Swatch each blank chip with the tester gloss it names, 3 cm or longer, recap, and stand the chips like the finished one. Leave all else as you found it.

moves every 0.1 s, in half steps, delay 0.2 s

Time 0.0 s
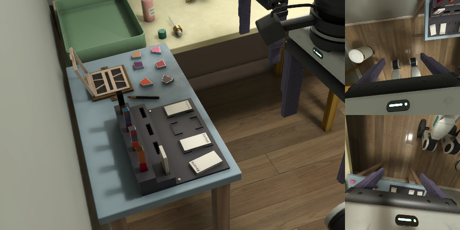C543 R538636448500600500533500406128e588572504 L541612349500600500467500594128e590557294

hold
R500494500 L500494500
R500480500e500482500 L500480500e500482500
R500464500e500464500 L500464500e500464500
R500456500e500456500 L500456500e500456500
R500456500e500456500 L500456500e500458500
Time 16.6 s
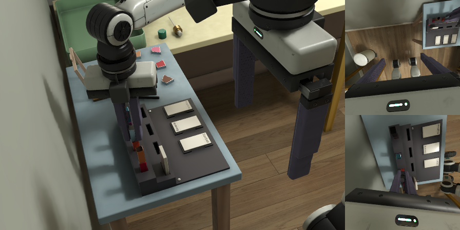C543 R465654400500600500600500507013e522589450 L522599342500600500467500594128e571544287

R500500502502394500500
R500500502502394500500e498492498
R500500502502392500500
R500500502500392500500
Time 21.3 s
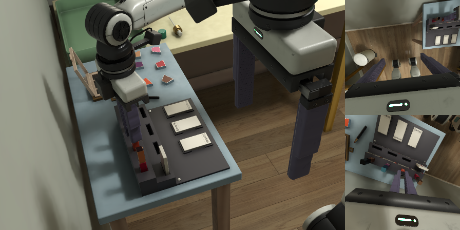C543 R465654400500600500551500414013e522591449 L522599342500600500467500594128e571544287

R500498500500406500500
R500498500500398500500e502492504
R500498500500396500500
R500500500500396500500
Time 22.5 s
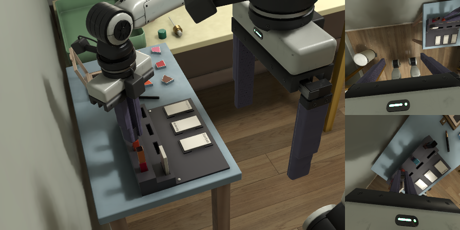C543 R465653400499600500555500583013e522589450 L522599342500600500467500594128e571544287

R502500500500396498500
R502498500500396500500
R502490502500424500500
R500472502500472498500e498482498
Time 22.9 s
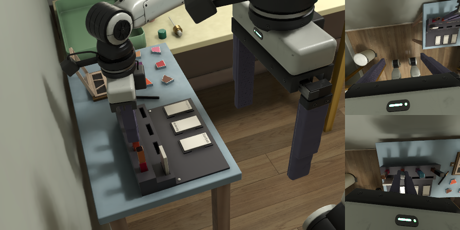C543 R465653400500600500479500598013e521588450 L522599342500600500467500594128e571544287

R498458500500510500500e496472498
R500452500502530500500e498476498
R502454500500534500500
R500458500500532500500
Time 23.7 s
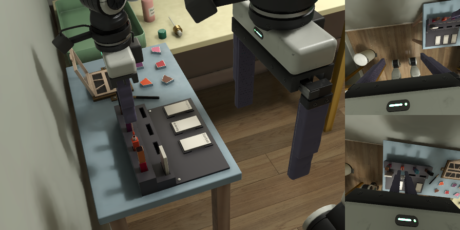C543 R465639400500600500473500596013e521581450 L522599342500600500467500594128e571544287

hold
hold
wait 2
R516498505
R535494511
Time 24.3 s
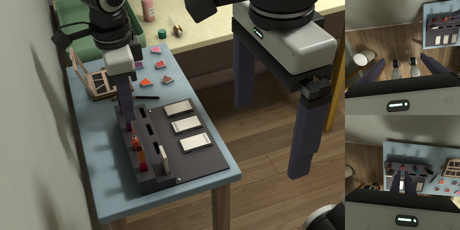C543 R465638400500600500475500597013e521581450 L522599342500600500467500594128e571544287

R557492519
R574494524
R578510525
R574534522
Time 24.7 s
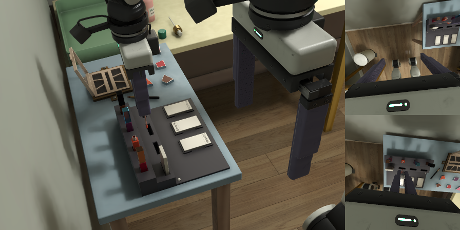C543 R475637403499600500475500597013e524582457 L522599342500600500467500594128e571544287

R555560517
R535576511e518520526
R520572506
R510556503
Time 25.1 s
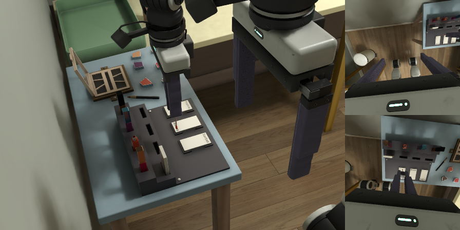C543 R489647407499600500475500597013e530585469 L522599342500600500467500594128e571544287

R504538502
R500522500
R500510500
hold
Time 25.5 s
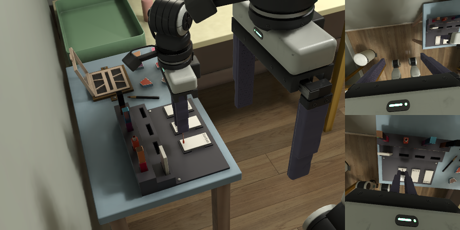C543 R491658408500600500475500597013e532589471 L522599342500600500467500594128e571544287

hold
R504504500
R510504503
R516504505
R520504506
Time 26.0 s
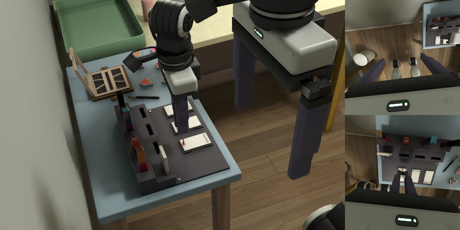C543 R491658408499600500475500597013e532589471 L522599342500600500467500594128e571544287

R521504508
R519504508
R519504508
R521504508
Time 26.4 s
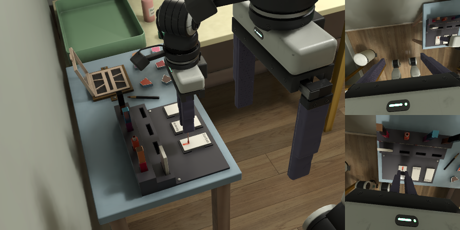C543 R494658409499600499475500597013e534589474 L522599342500600500467500594128e571544287

R519504508
R518504506
R516504505
R514504505
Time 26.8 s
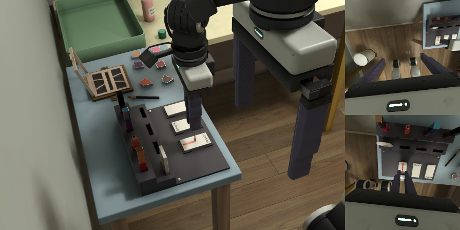C543 R498658410499600499475500597013e536589476 L522599342500600500467500594128e571544287

R510502503
R504498502
R502486500
R500474500
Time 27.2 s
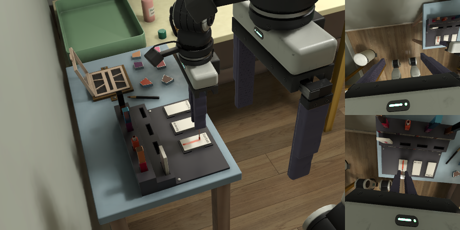C543 R500658411499600500475500597013e537589477 L522599342500600500467500594128e571544287

R500482500
R500494500
hold
hold
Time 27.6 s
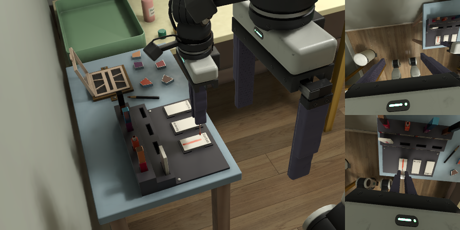C543 R501655411500600500475500597013e536588477 L522599342500600500467500594128e571544287

R492478497
R480454494
R467434489
R451424484e469472461
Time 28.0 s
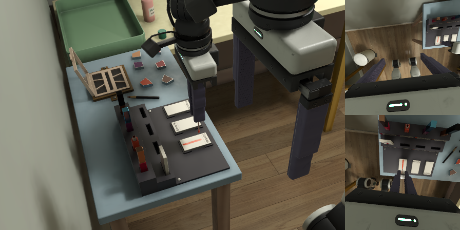C543 R500652411500600500475500597013e536587477 L522599342500600500467500594128e571544287

R428436476e462470449
R410460472
R402484470
R402500470
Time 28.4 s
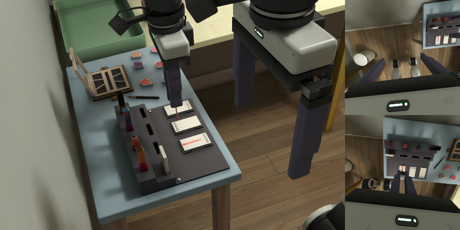C543 R489638407500600500475500597013e530582469 L522599342500600500467500594128e571544287

R424512475
R449518486
R472516494
R488508497
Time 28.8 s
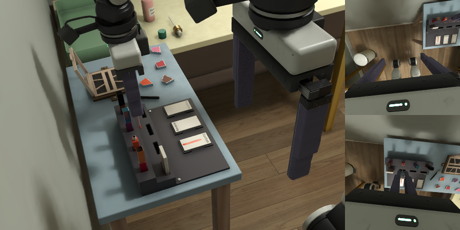C543 R469636401501600500475500597013e522581453 L522599342500600500467500594128e571544287

hold
hold
R500502500
hold
R500500500
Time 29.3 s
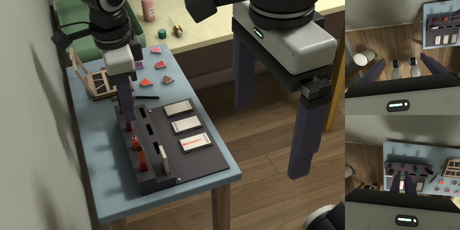C543 R465638400500600500475500597013e521581450 L522599342500600500467500594128e571545287

hold
hold
R500508500500522500500
R500518500500544500500
R500524500500550498500
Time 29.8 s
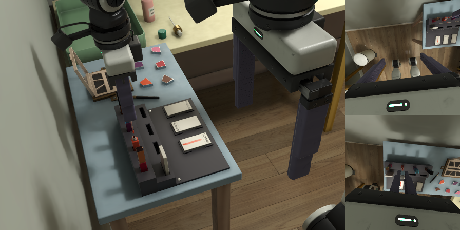C543 R465638400500600500477500597013e521582450 L522599342500600500467500594128e571545287

R500528500498550498500
R500536502496550500500
R498540504496548498500e505512510
R498538502496540498500
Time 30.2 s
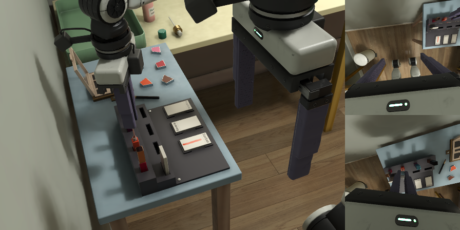C543 R466643400501600499511501599013e521584450 L522599342500600500467500594128e571545287

R500530500496522500500
R502518498498470502500
R500508496500420502500
R503504494504398502500
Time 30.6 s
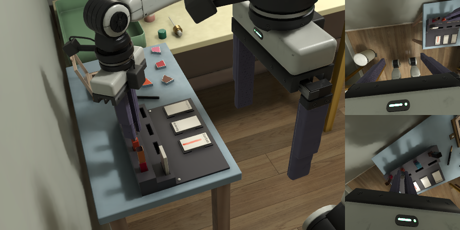C543 R465651400501600496538503592013e522587452 L522599342500600500467500594128e572545287

R502504496504402504500
R502506498504438502500
R500502502502478500500
hold
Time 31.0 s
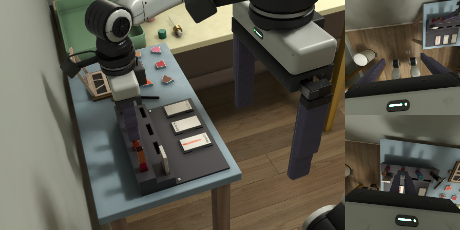C543 R466652400500600499468501595013e521588450 L522599342500600500467500594128e572545287

hold
R500500500
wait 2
R500504500
R500508500500508500500
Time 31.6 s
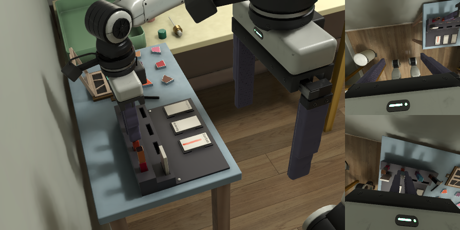C543 R465653400500600500464500593013e521588450 L522599342500600500467500594128e572545287

R500508500500544500500e500496500
R500502500500582500500
R500502500500600500500
R502502500500602500500
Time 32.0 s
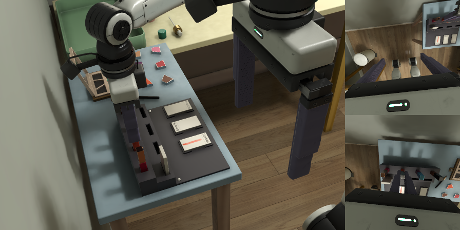C543 R465653400500600500486500599013e521588450 L522599342500600500467500594128e571544287

R502502500500602500500
R500502500500602498500
R500502500500604498500e498498496
R502502500500604500500
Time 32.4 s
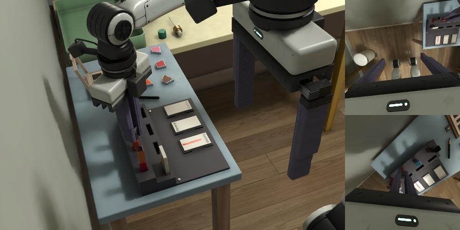C543 R465654400499600500560501580013e522589450 L522599342500600500467500594128e571544287

R502502500500602500500
R500502500500602498500
R500502500500604498500
R500502500500604500500e500500500
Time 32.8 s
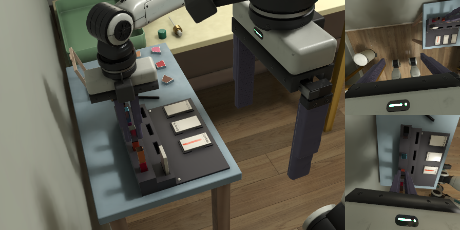C543 R465654400499600500597501523013e522589450 L522599342500600500467500594128e571544287

R500502500500602500500
R500502500500602500500
R500502500500604500500
R500502500500596500500
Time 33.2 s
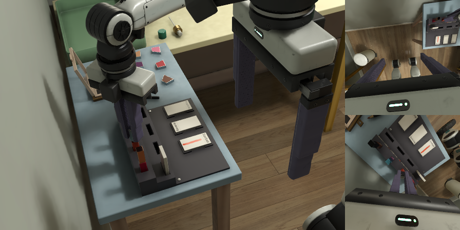C543 R465654400500600500579500439013e522590450 L522599342500600500467500594128e571544287

R500502500500558500500
R500502500500520500500
hold
hold
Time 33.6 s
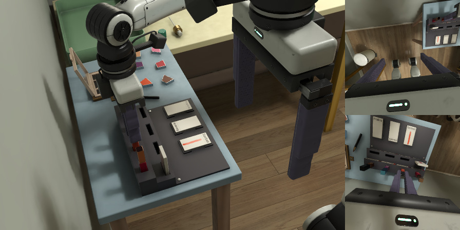C543 R465654400500600500536500407013e522592449 L522599342500600500467500594128e571544287

R500502500500500500513
hold
hold
hold
R500498500500492500500
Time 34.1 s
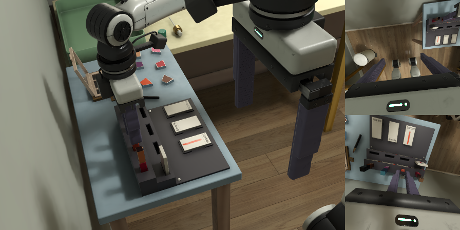C543 R465654400500600500534500406022e522592449 L522599342500600500467500594128e571544287

R500498500500456500500e498492500
R500498500500418500500
R498498500500402500500
R498498500500398500500
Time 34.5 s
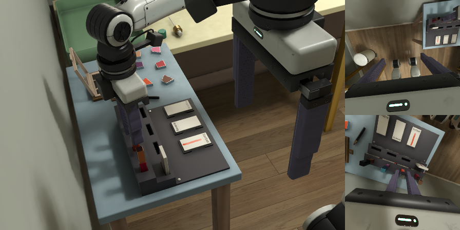C543 R466654400500600500555500417026e522591450 L522599342500600500467500594128e571544287

R500500500500396500500e500488504
R500500500500398500500
R500500500500398500500
R500500500500398500500
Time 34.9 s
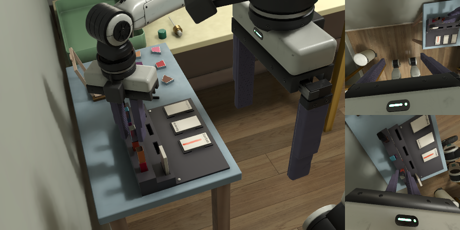C543 R465654400500600500596500470026e522590450 L522599342500600500467500594128e571544287

R500500500500398500500
R500500500500398500500
R500500500500398500500
R500500500500398500500e500490502
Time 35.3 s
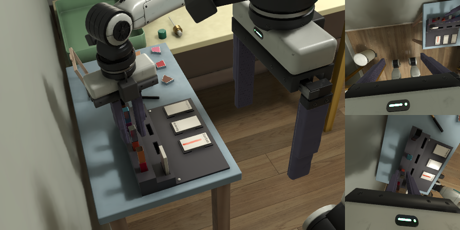C543 R465654400500600500584500555026e521589450 L522599342500600500467500594128e571545287

R500500500500398500500
R500500500500398500500
R500500500500396500500
R500500500500404500500
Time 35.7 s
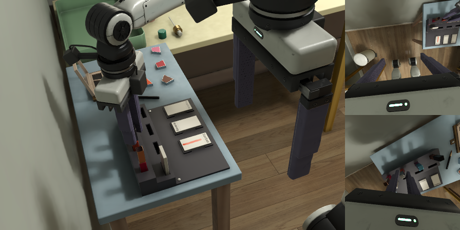C543 R465654400500600500530500595026e521588450 L522599342500600500467500594128e571544287

R500500500500442500500
R500500500500480500500
hold
hold
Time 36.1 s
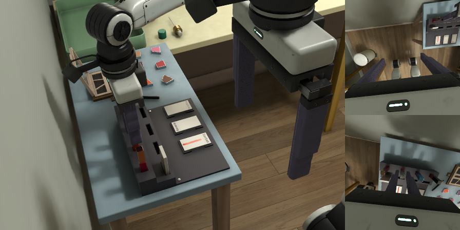C543 R465654400500600500467500594026e521588450 L522599342500600500467500594128e571544287

R500500500500500500483
hold
hold
hold
hold
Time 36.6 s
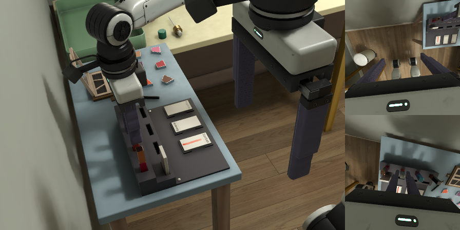C543 R465654400500600500465500594015e521588450 L522599342500600500467500594128e571544287

hold
R500500500500508500495
R500500500500548500500
R500502500500588500500e500498500
R500502500500604500500
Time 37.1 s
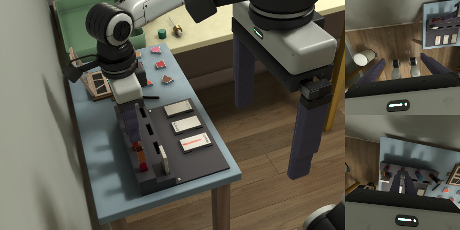C543 R465654400500600500472500596013e521588450 L522599342500600500467500594128e571544287

R500502500500608500500
R498502500500608500500
R500502500500608500500e500502500
R500502500500610500500
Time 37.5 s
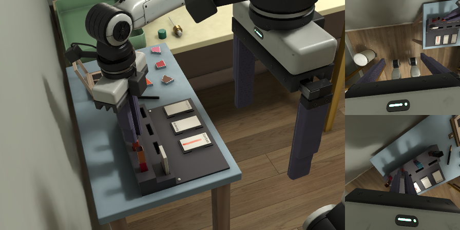C543 R465654400500600500549500587013e521589450 L522599342500600500467500594128e571544287

R500502500500610500500
R500502500500608500500
R500502502500608500500e500498502
R500502502500608500500
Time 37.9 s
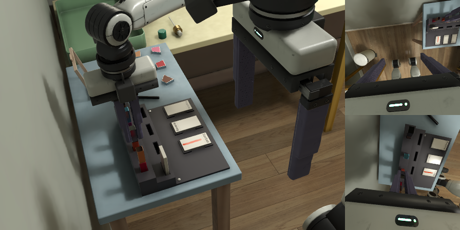C543 R465654400500600500598500522013e521590450 L522599342500600500467500594128e571544287

R500502502500608500500
R500502500502608500500
R500502500502608500500
R500502500500610500500
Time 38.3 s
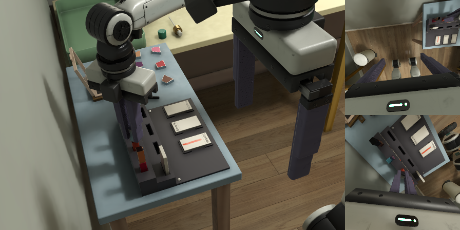C543 R465654400500600499588500452013e522590450 L522599342500600500467500594128e571544287

R500502502500610500500e500500500
R502502500500608498500
R502502500500608498500
R502502500500608500500
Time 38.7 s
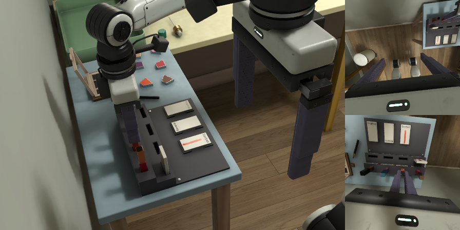C543 R465654400500600500513500401013e522591449 L522599342500600500467500594128e571544287

R502502500500608500500
R502502500500608498500e500502498
R500502500500608498500
R500502500500608500500
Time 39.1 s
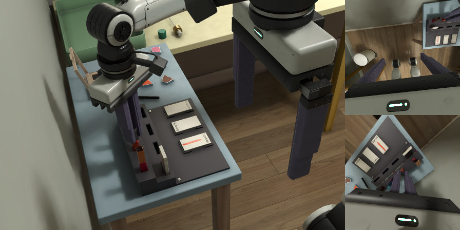C543 R465654400499600500436500423013e522593449 L522599342500600500467500594128e571544287

R502502500500602500500
R500502498500564500500
R500502500500524500504
R500502500
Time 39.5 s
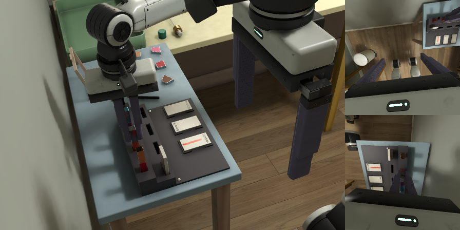C543 R465654400500600500401500487014e522594449 L522599342500600500467500594128e571544287

hold
hold
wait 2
R500502500500504498512
hold
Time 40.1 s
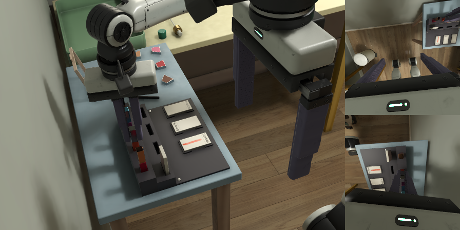C543 R465654400500600500400500491014e522594449 L522599342500600500467500594128e571544287

hold
hold
R500488500498496502500
R500470500498490502500
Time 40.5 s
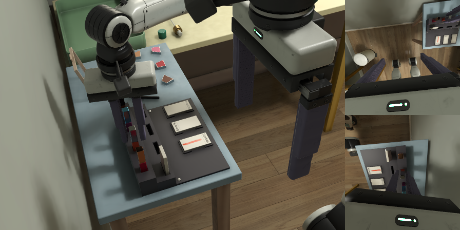C543 R465654400501600500400501492026e522594448 L522599342500600500467500594128e571544287

R498450504500482500500e496472502
R495436512502474498500e496464500
R489444535500476500500e499472512
R480474569500484500500e507480531
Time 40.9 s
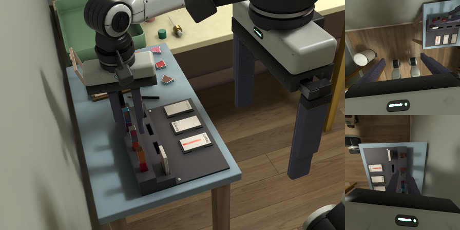C543 R465648400500600500401500485026e522591449 L522599342500600500467500594128e571544287

R478512572500490500500e509498531
R486548547
R494562522500498500500
R497556508
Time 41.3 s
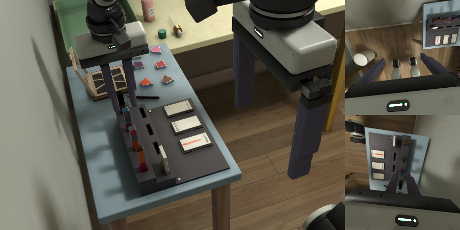C543 R462642412500600500404500471026e523587454 L522599342500600500467500594128e571544287

R498538502
R500516500
hold
R500500500
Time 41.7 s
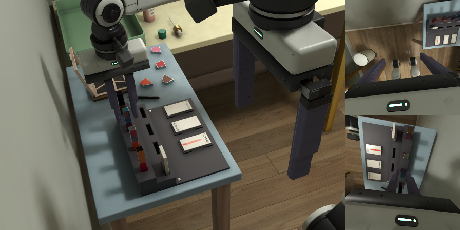C543 R461654415500600500404500470026e524592455 L522599342500600500467500594128e571544287

hold
R500500500500500500482
hold
hold
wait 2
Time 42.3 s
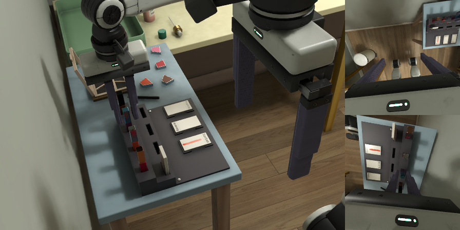C543 R461654415500600500405500470026e524593455 L522599342500600500467500594128e571544287

hold
R500500500500476500500
R500500500500432500500
R500500500500402500500
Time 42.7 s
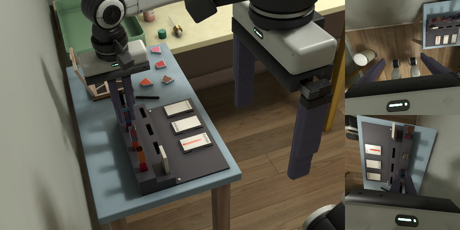C543 R461654415500600500405500468013e524593455 L522599342500600500467500594128e571544287

R500500500500392500500e500490502
R500500500500390500500
R500500500500390500500
R500500500500392500500
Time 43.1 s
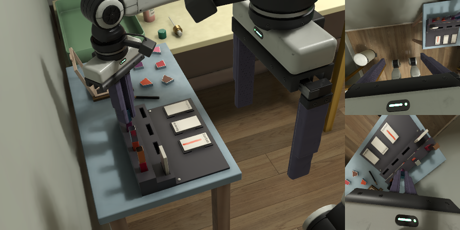C543 R461654415500600500451500413013e524592455 L522599342500600500467500594128e571544287

R500500500500392500500
R500500500500392500500e500492502
R500500500500392500500
R500500500500392500500
